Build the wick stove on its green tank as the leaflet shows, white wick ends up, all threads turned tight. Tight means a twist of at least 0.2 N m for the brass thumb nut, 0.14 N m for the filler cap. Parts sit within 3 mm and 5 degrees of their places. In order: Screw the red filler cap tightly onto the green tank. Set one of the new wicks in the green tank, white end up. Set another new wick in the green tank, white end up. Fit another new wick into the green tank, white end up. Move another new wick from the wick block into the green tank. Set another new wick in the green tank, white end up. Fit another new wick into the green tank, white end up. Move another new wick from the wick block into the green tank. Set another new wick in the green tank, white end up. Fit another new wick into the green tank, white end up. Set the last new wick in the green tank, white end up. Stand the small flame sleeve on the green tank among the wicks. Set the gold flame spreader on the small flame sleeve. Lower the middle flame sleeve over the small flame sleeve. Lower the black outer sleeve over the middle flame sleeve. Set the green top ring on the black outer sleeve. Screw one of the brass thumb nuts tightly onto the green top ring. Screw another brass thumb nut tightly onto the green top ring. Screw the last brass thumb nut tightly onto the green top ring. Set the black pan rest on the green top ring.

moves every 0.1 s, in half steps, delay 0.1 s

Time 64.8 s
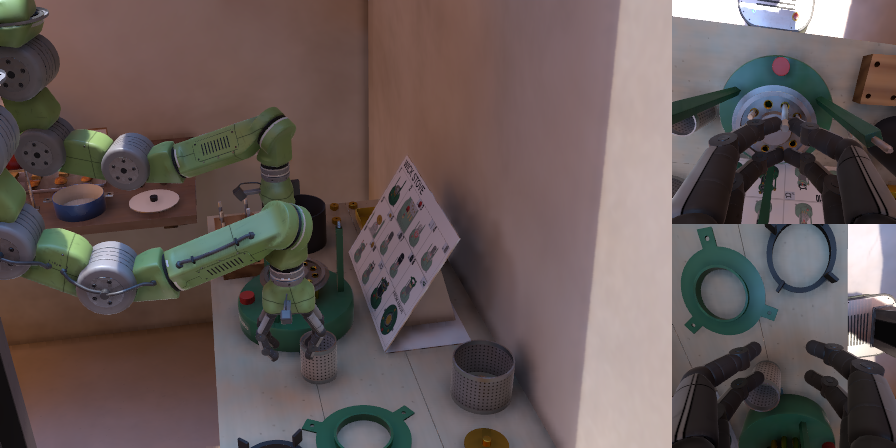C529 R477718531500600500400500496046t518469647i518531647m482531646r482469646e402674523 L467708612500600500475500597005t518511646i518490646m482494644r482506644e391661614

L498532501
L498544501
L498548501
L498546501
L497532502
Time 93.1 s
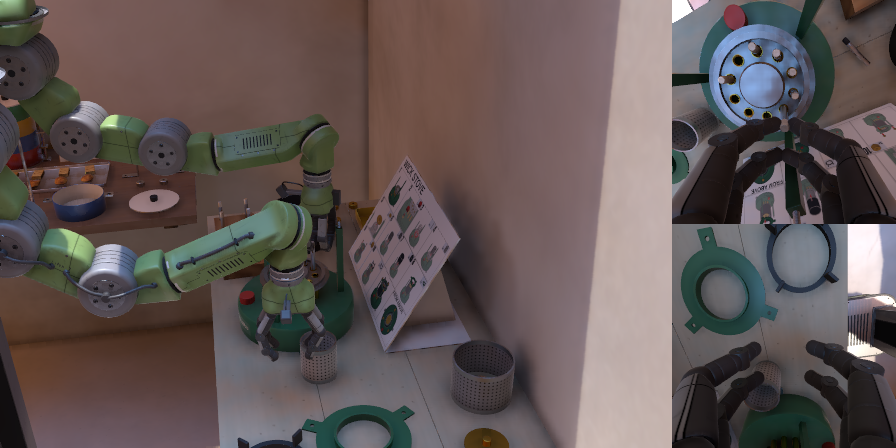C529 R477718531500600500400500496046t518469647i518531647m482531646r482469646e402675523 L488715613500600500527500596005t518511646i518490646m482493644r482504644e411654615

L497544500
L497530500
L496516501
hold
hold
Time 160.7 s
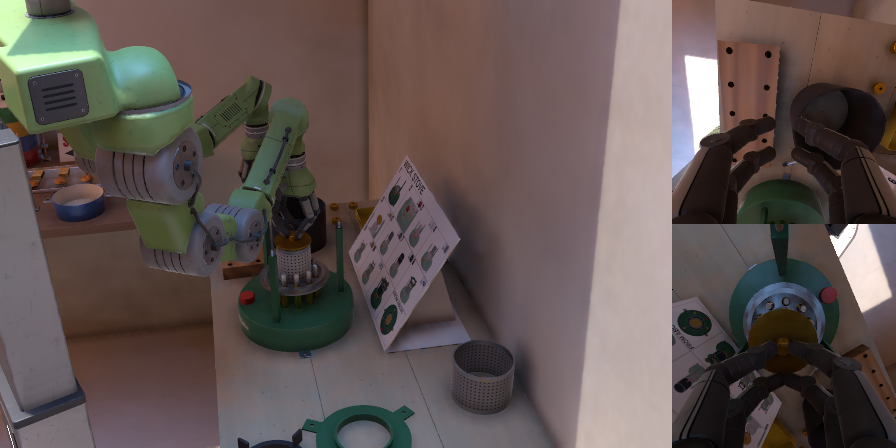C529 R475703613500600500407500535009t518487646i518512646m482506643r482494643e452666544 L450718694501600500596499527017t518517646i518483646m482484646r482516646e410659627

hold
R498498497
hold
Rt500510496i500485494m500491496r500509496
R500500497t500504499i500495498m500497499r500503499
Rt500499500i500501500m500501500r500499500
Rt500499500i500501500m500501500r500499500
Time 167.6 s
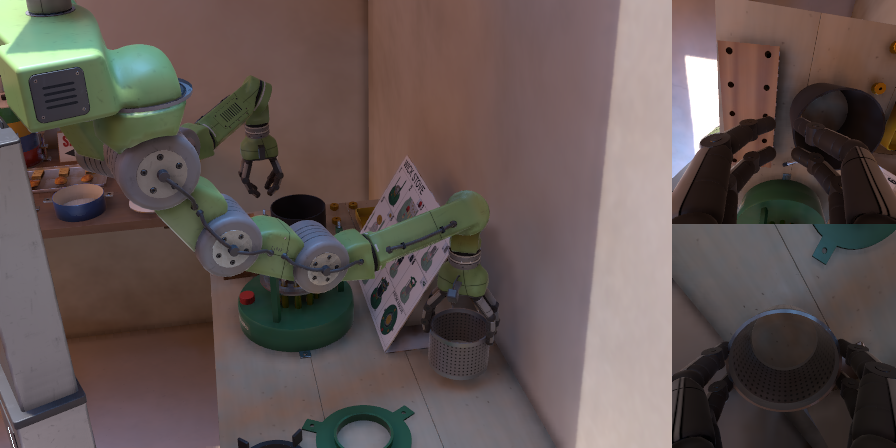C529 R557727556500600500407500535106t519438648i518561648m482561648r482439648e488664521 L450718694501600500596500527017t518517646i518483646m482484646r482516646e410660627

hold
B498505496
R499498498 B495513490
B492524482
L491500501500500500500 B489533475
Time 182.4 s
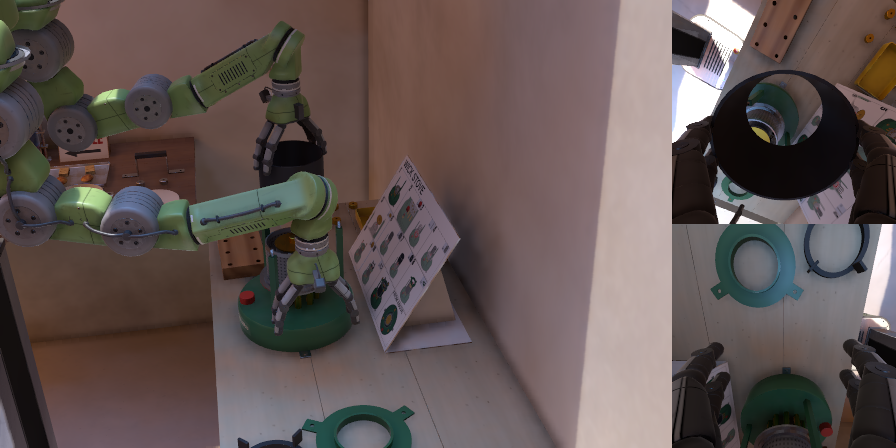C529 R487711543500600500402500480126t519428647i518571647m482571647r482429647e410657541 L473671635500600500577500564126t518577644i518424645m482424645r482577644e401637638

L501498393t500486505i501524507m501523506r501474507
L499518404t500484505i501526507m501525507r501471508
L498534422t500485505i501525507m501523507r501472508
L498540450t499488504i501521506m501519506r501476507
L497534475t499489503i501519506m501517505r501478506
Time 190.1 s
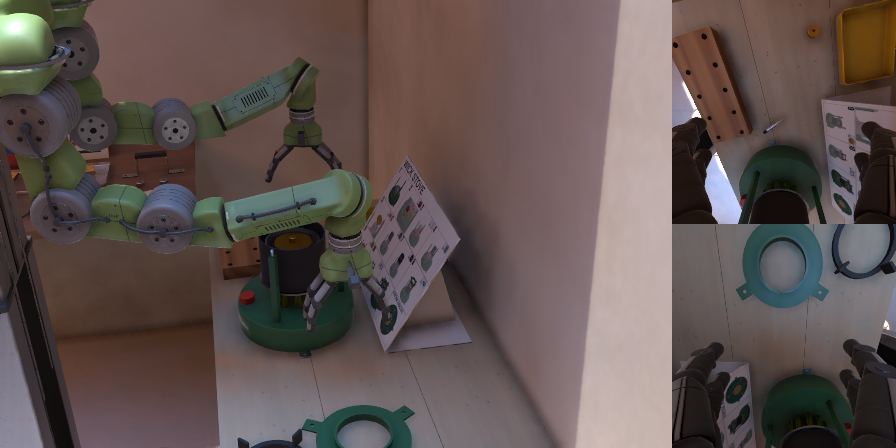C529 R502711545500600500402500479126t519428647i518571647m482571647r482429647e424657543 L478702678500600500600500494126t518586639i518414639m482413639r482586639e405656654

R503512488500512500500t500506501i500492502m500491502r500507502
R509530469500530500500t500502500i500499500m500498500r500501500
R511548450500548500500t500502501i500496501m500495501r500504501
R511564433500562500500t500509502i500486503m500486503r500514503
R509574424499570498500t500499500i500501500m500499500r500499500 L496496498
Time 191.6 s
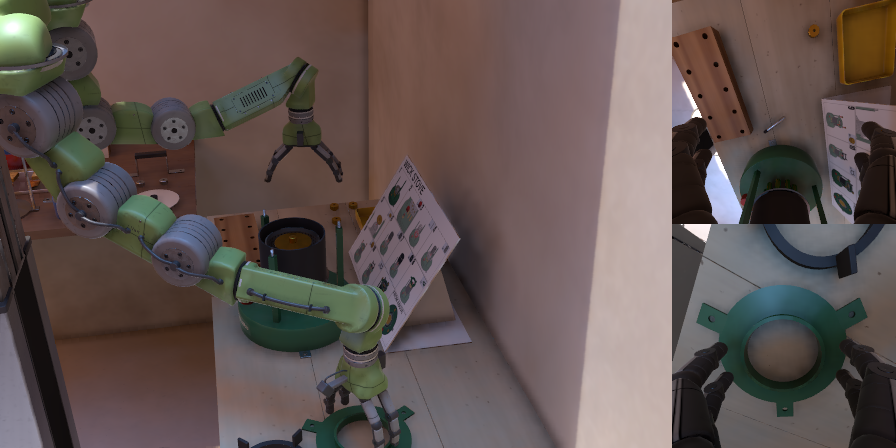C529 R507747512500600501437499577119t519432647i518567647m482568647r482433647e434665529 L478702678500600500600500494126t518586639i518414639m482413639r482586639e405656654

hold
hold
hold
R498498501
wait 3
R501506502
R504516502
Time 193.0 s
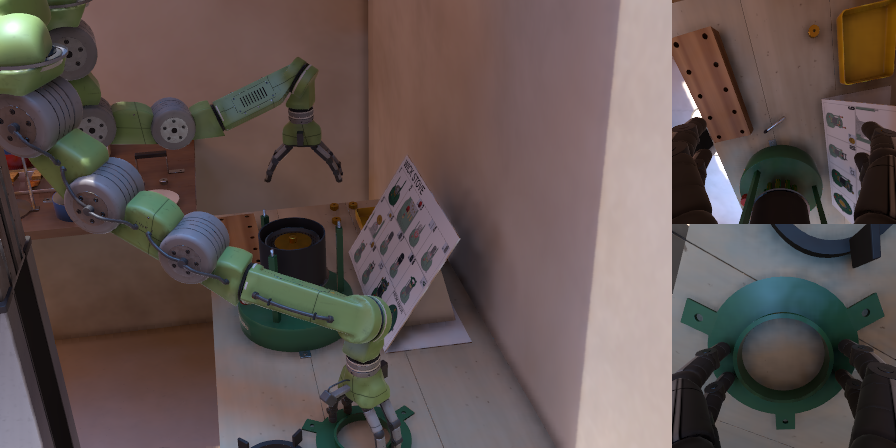C529 R509753513500600500436500577111t519437647i518564647m482565647r482436647e438663529 L478702678500600500600500494126t518586639i518414639m482413639r482586639e405656654

R494502502t500500501i500493501m500493501r500507501
Rt500512502i500477502m500478502r500521502
R496504501t500525501i500461499m500462499r500538499
Rt500528500i500458498m500459498r500542497
hold
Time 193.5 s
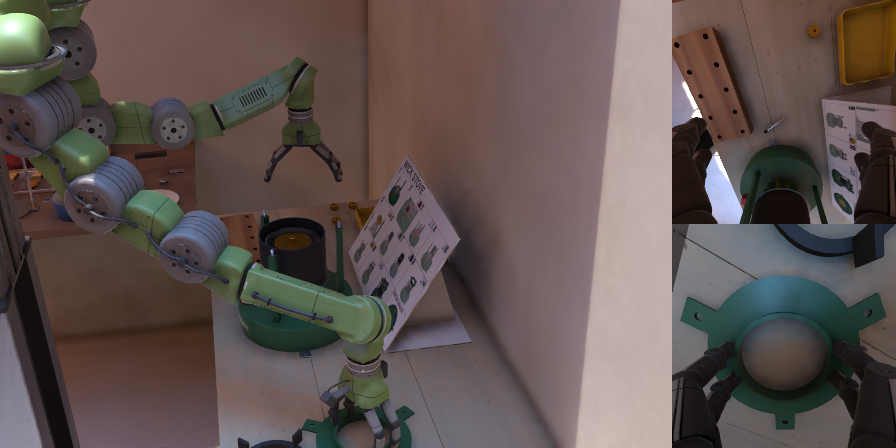C529 R509753513500600500436500577097t519443648i518557647m482556647r482444647e438663529 L477702678500600500600500494126t518586639i518414639m482413639r482586639e406656654

hold
R494488505500502500500
R491470511i500459497
R488444531499506498500
R479426550499510498500
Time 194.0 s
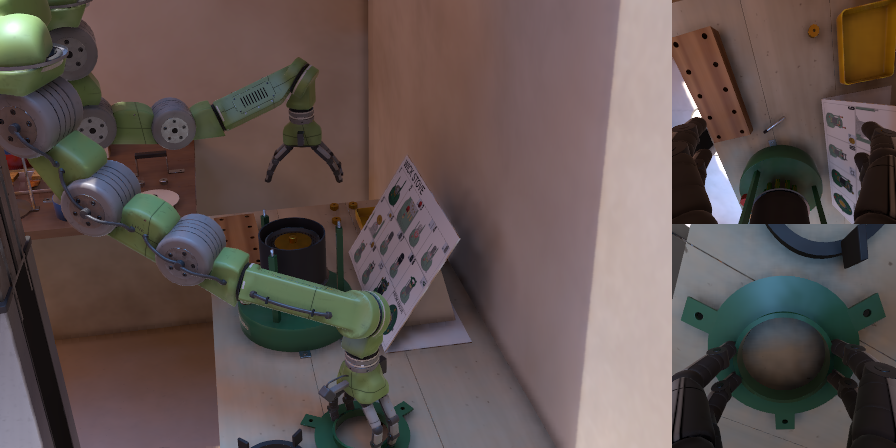C529 R508750514500600500437500577097t519443648i518556648m482555648r482444648e436664529 L478703678500600500600500494126t518586639i518414639m482413639r482586639e406656655

R471414566500512500500
R472408570500512500500
R473408572500514500500
R473412572501514502500
R475414570501514502500
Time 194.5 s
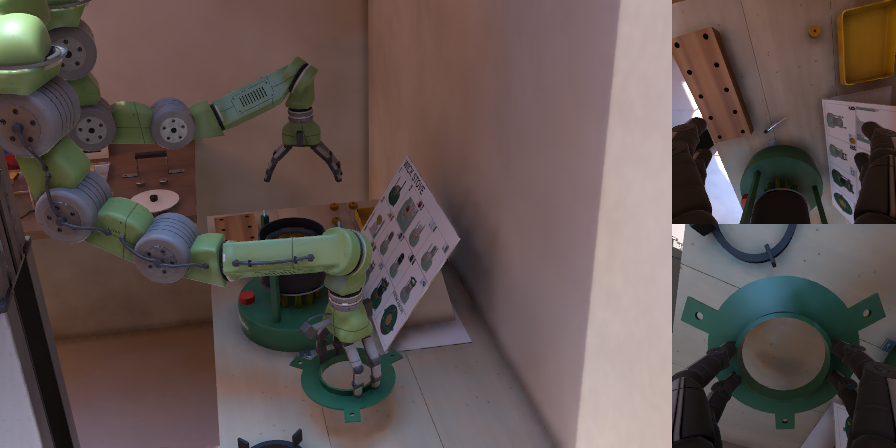C529 R502728531501600500446501584096t519444648i518556648m482555648r482444648e424668537 L477702678500600500600500495126t518586639i518414639m482413639r482586639e405656654

R475412570501512502500
R473410572501512502500
R473410572501512502500
R473412572500514503500
R473414572500514503500
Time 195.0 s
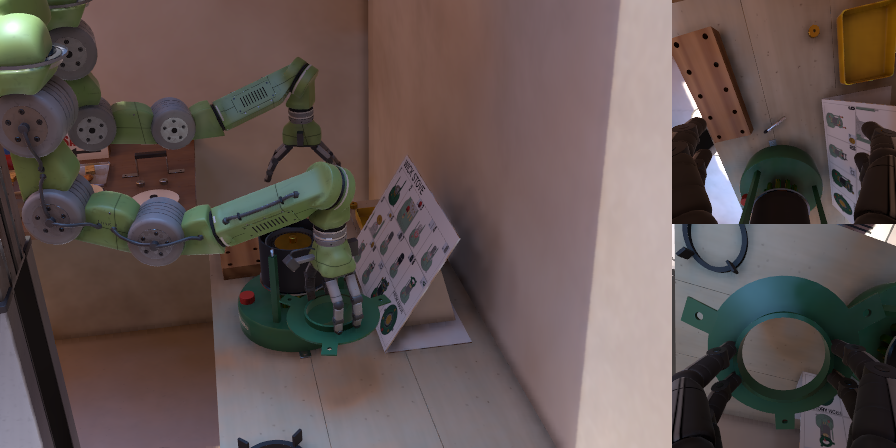C529 R495706549501600500456501590096t519443648i518556648m482555648r482444648e420664544 L478702678500600500600500494126t518586639i518414639m482413639r482586639e406656655

R471418576501514502500
R468428582501514502500
R466448592501514502500
R461470600501512502500
R459486604500512500500
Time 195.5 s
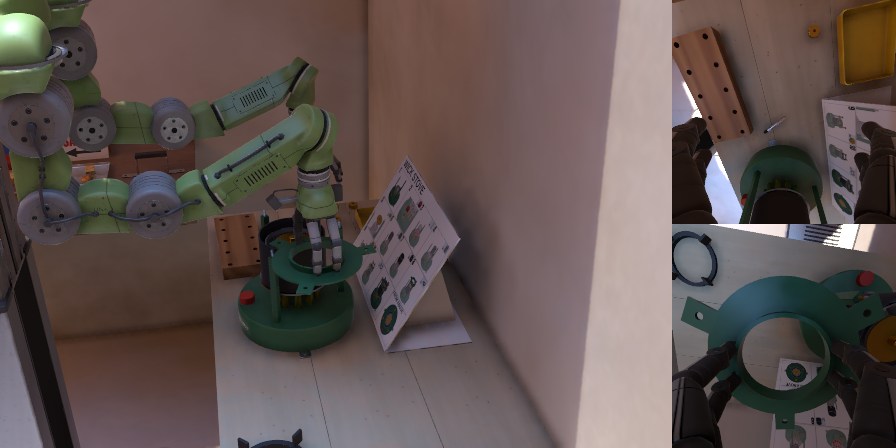C529 R488690570500600500468500595096t519444648i518556648m482555648r482444648e417654552 L478702678500600500600500494126t518586639i518414639m482413639r482586639e406656655

R459492607500512500500
R459496607501514502500
R459498604503514500500
R462498597503512500500
R465498585502510499500
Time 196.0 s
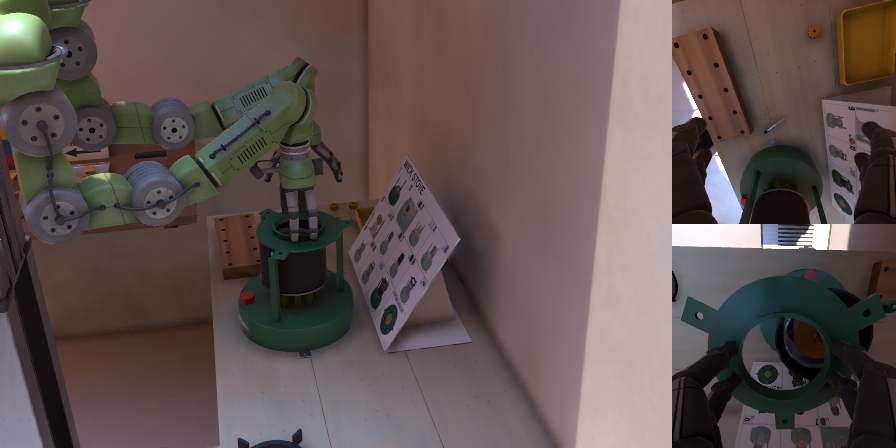C529 R478689598500600499479501598096t519444648i518556648m482555648r482444648e415654562 L478702678500600500600500494126t518586639i518414639m482413639r482586639e406656654

R476502559
R486510532503504500500t499527499i501459497m501461497r501541497
R493508510i501459497m501461497r501541497
Ri501459497m501461497r501542496
Ri501459497m501461497r501542496
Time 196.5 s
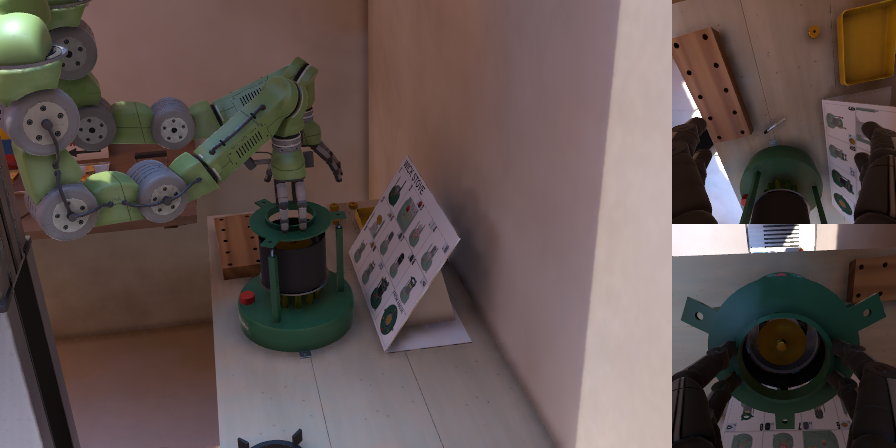C529 R474691610500600500484500599096t519444648i518556648m482555648r482444648e414656568 L478703678500600500600500494126t518586639i518414639m482413639r482586639e406656655

Ri501459497m501461497r501541496
Ri501459497m501461497r501541496
Ri501459497m501461497r501541496e494456495
Ri501459497m501461497r501542496
R498498497i501459497m501461497r501542496
Ri501459497m501461497r501542496
Ri502459497m502461497r502542496
R498496497i502459497m502461497r502542496
Ri502459497m502461497r502542496
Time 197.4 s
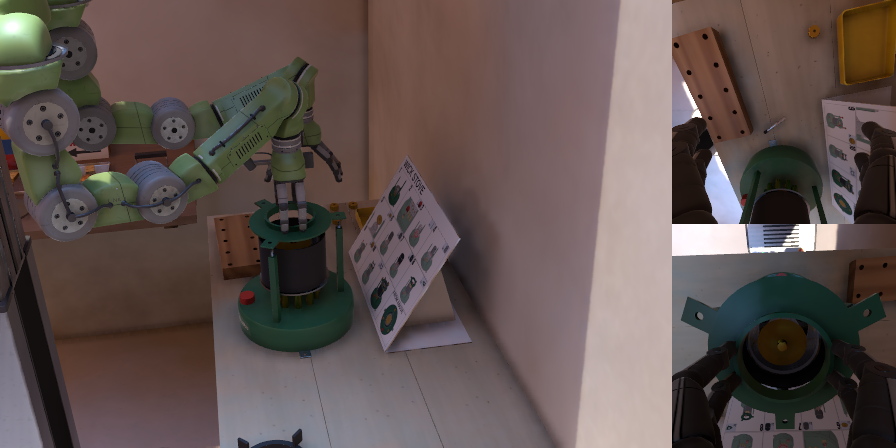C529 R474691609500600500484500599096t519444648i518556648m482555648r482444648e414656568 L478702678500600500600500494126t518586639i518414639m482413639r482586639e406656655

R499500498i502459497m502461497r502542496
R500504497500498500500i502459497m502461497r502542496
R502506496i502459497m502461497r502542496
R502508496i502459497m502461497r502542496
R499510498i502459497m502461497r502542496
R497508500i502459497m502461497r502542496
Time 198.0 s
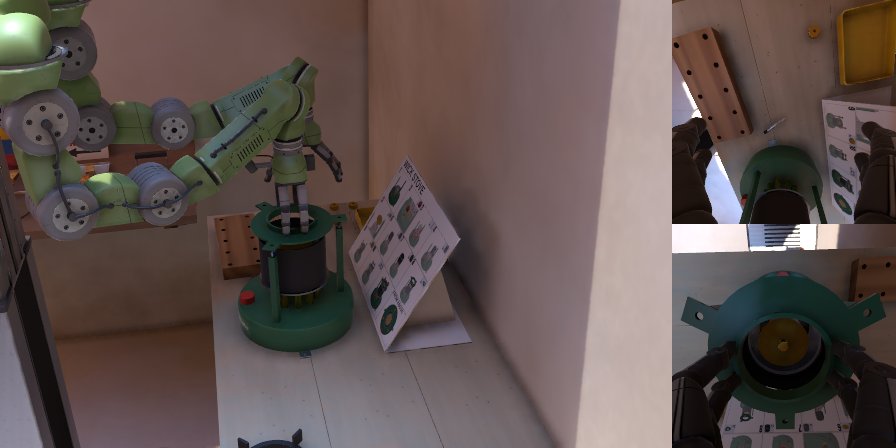C529 R474693609500600500483500599096t519444648i518556648m482555648r482444648e414658568 L478702678500600500600500494126t518586639i518414639m482413639r482586639e406656655

R497508500t498526499i502459497m502461497r502542496
R498508497i502459497m502461497r502542496
R498508497i502459497m502461497r502542496
R498510497i502459497m502461497r502542496
R499508498i502459497m502461497r502542496
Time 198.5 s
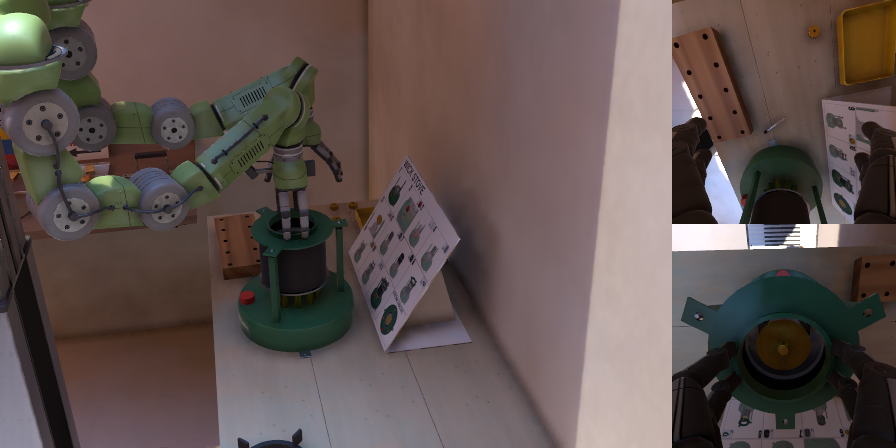C529 R474696609500600500483500599097t519444648i518556648m482555648r482444648e414660568 L478702678500600500600500494126t518586639i518414639m482413639r482586639e406656654

R499506498i502459497m502461497r502542496
R499502498i502459497m502461497r502542496
Ri502459497m502461497r502542496e499476498
Ri502459497m502461497r502542496
Ri502459497m502461497r502542496
R499500498t499515501i501477501m501478501r501523501
Rt500501500i500498500m500498500r500502500
Rt500499500i500501500m500501500r500499500
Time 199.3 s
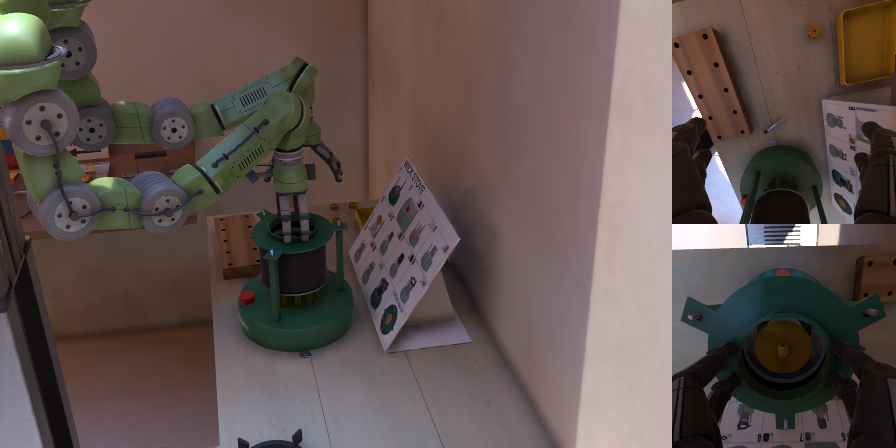C529 R474698609500600500483500599099t519442647i518558648m482557648r482443648e414662568 L477702678500600500600500494126t518586639i518414639m482413639r482586639e406656655

Rt500499500i500501500m500501500r500499500
R498492497t500499500i500501500m500501500r500499500
R498476497500498500500t500498500i500502500m500502500r500498500
R502462489499492498500t500491499i500509500m500509500r500491500
R509458471500480500500i500510500m500510500
R520466446500468500500i500506499m500506499r500494499
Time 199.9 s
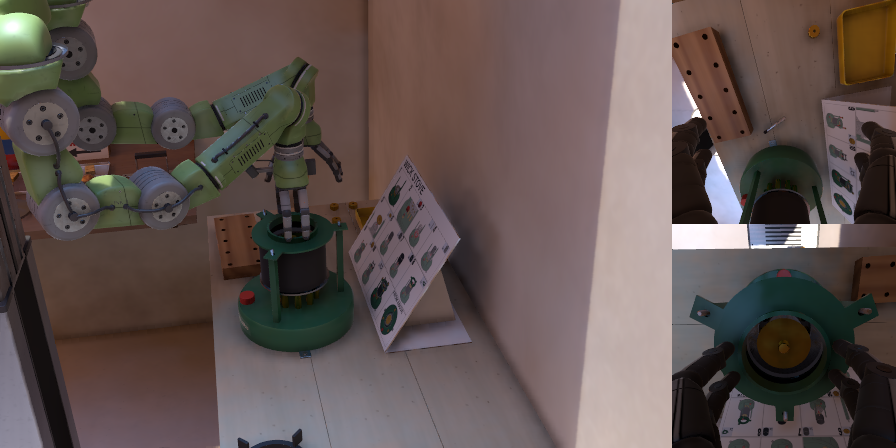C529 R475693609501600500480500598108t519438647i518562648m482561648r482439648e414658568 L478703678500600500600500494126t518586639i518414639m482413639r482586639e406656655

R532482425500456500500i500501499
R540496409498448501500m500500499
R543504402498444501500r500499500
R543506402500442500500t500501500r500499500
R543508402499442498500
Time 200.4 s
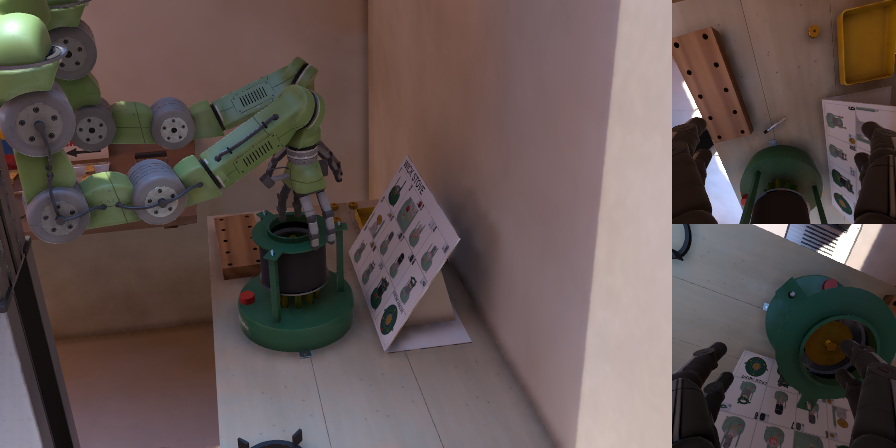C529 R483690590500600500444500583120t519432646i518568647m482567647r482433647e417652560 L478702678500600500600500494126t518586639i518414639m482413639r482586639e406656655

R544506404499444498500
R544506404499444498500
R541506403499442498500
R543506402499442498500
R543506402499444498500
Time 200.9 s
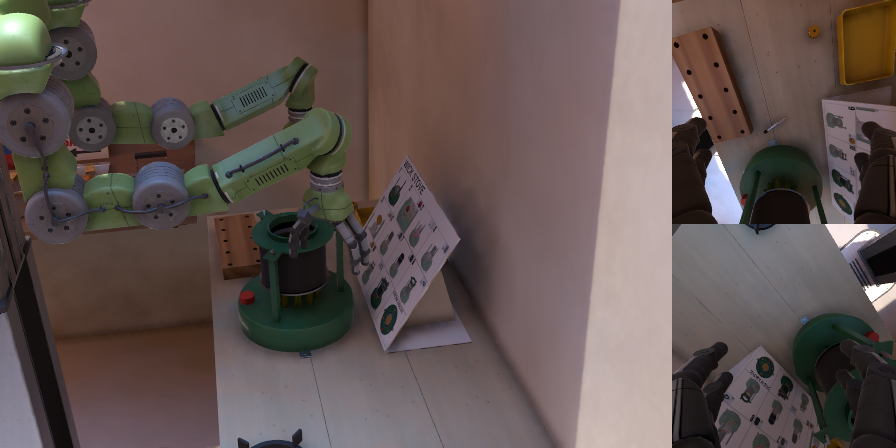C529 R495692564500600500410500544119t519433646i518568647m482567647r482432647e422650551 L478702678500600500600500494126t518586639i518414639m482413639r482586639e406656655

R542506405499444498500
R542506405499442498500
R544506404499442498500
R542506405499444498500
R540506409499446498500
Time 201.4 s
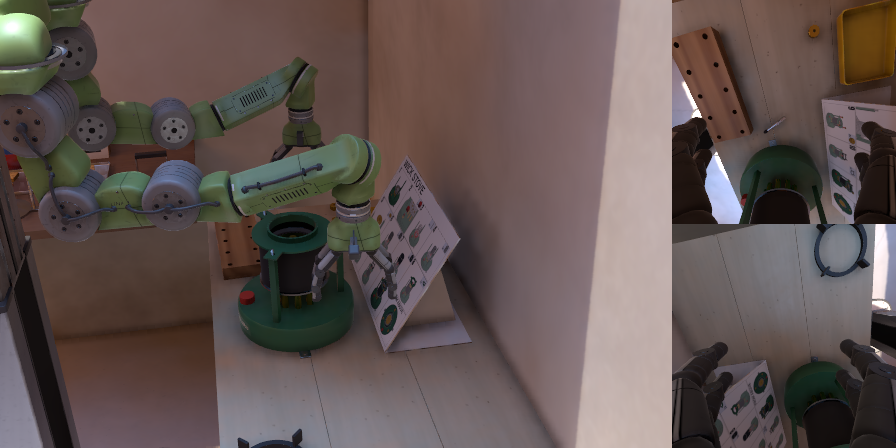C529 R507694539500600500400500493119t519433646i518568647m482567647r482432647e431644541 L478702678500600500600500494126t518586639i518414639m482413639r482586639e405656654

R534504421499454498500
R524502441499466498500
R514500465499478498500
R505498486
hold
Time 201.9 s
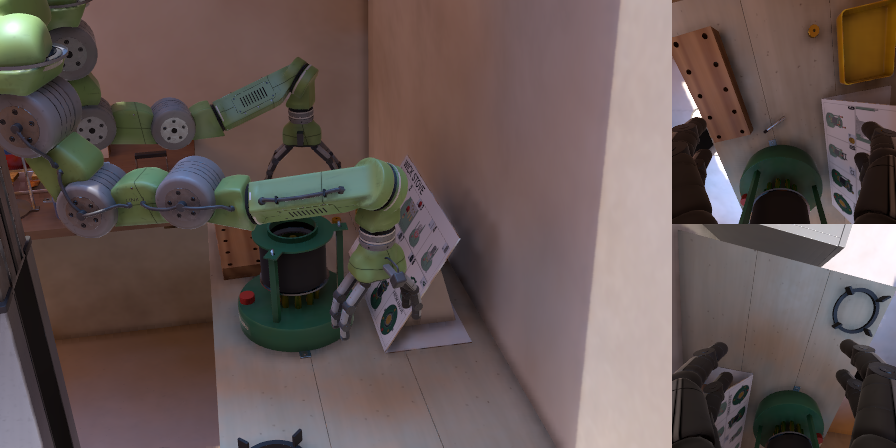C529 R515696521500600500409500458119t519433646i518568647m482567647r482432647e439639533 L478702678500600500600500494126t518586639i518414639m482413639r482586639e405656654

R497498502499500498500
hold
B500502499
B500508494
B500518486
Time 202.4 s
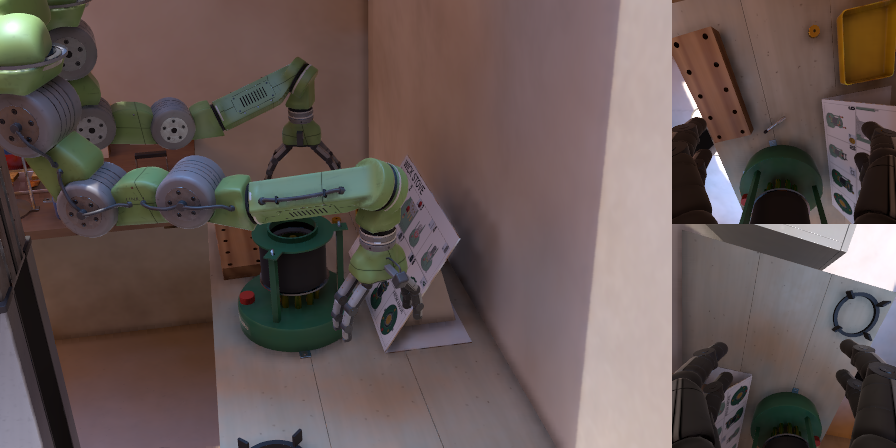C529 R515696521500600500410500457119t519433646i518568647m482567647r482432647e439639533 L478702678500600500600500494126t518586639i518414639m482413639r482586639e405656655

B500529478
B500539472
B501547466
B501554460
B501559456
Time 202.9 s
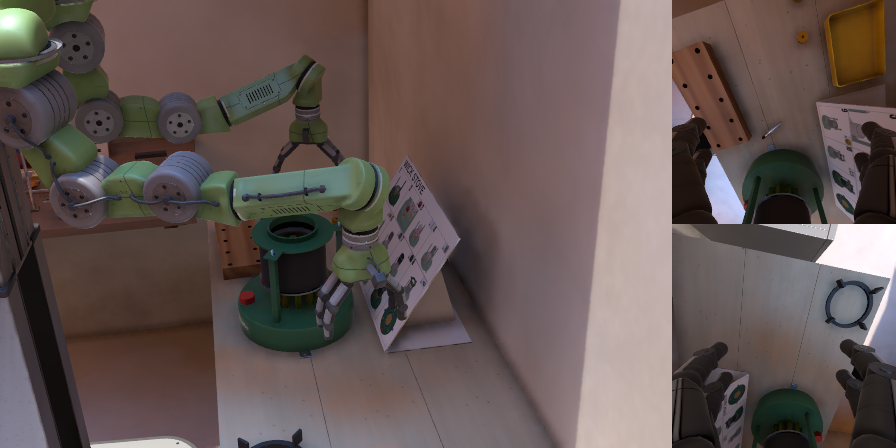C529 R507696523500600500406500465119t519433646i518568647m482567647r482432647e431639542 L482702683500600501599500486126t518586639i518414639m482413639r482586639e409656666

B501562453
B501564452
R497498500 B502564452
B502563453
B501559455
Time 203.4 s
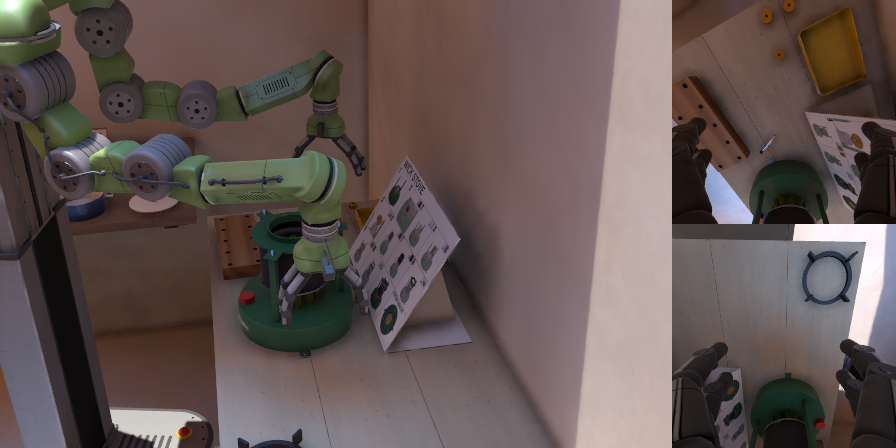C529 R488695530500600500402500483119t519433646i518568647m482567647r482432647e417639565 L494702692500600500595500468126t518586639i518414639m482413639r482586639e420656691

B500555459
B500548464
B501541470
B500531476
B500521484
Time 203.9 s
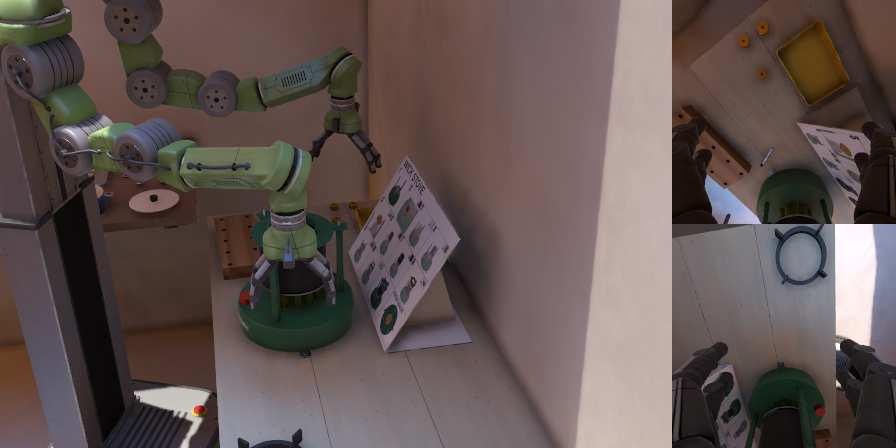C529 R477695538500600499400500495119t519433646i518568647m482567647r482432647e411639578 L503703698500600500590500456126t518586639i518414639m482413639r482586639e427656703

B500511491
hold
hold
hold
hold
